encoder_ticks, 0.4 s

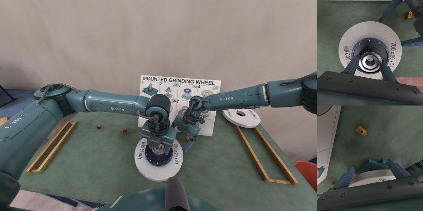R joints 102 20 -129 88 -40 54 85, 416 -40 51, -34 35 -88, -72 -69 0, 96. L joints 85 24 -90 118 -96 91 79, 343 38 108, 1 0 -100, -25 -97 0, 58. Torso joints 416. Base. Camera 115 11 506, 78 9 -62, 12 -99 0
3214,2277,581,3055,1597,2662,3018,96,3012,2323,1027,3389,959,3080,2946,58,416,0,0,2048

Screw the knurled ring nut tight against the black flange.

3215,2278,581,3056,1598,2663,3017,96,3029,2320,1011,3386,970,3066,2348,47,416,0,0,2048
